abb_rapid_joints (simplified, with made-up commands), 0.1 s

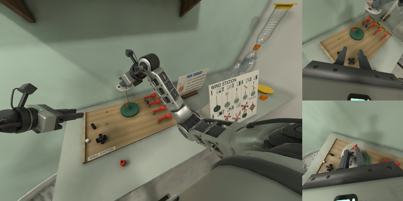R joints 38 11 -16 104 -150 86 -3, 575 -102 261, 65 39 -65, 51 -86 0, 20. L joints 38 48 -36 118 -112 62 -3, 479 121 235, 47 -60 -64, -79 -62 0, 35. Torso joints 469. Base. Head -26 43. Camera 115 -36 547, 66 -32 -68, -43 -90 0
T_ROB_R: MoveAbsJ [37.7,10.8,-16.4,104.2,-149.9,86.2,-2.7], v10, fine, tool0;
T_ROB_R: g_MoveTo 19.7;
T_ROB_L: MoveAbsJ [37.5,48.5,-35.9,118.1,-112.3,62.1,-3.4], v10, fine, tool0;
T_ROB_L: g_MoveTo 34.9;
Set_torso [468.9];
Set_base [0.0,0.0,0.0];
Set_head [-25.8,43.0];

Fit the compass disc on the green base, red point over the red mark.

T_ROB_R: MoveAbsJ [40.1,10.7,-16.4,98.6,-149.5,83.5,-4.3], v300, fine, tool0;
T_ROB_R: g_MoveTo 0.0;
Set_base [-0.1,0.0,0.0];
